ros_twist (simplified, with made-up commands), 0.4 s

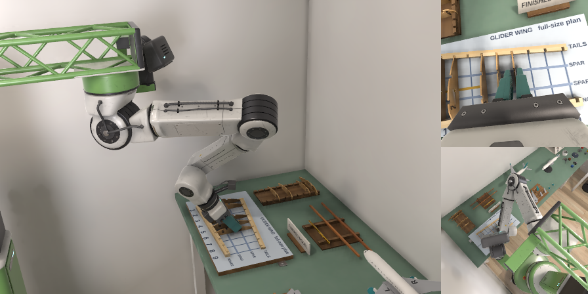R 647 15 38, 59 0 -80, 0 -100 0, 13. Base. Camera 282 -1172 841, 25 89 -39, 96 -29 -5

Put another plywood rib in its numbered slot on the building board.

twist: {linear: {x: 0.009, y: 0.011, z: 0.066}, angular: {x: -0.03, y: 0.04, z: 0.02}}
gripper: {position: 0.013}
cmd_vel: {linear: {x: 0.000, y: 0.000}, angular: {z: 0.000}}
